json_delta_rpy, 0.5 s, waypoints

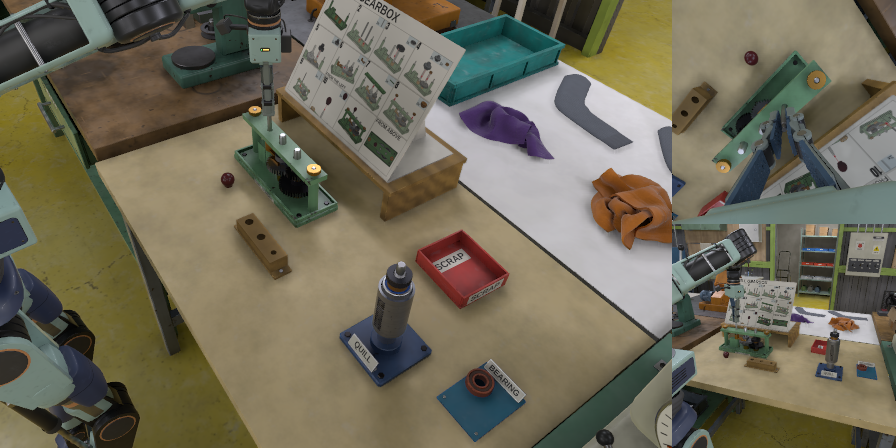R 618 -3 182, 0 0 -100, 57 82 0, 8. Base. Camera 65 -837 826, 48 52 -71, 76 -64 5

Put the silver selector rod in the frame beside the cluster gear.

{"arm": {"position": {"x": 0.2, "y": 0.2, "z": -13.0}, "grip": 0.00}}
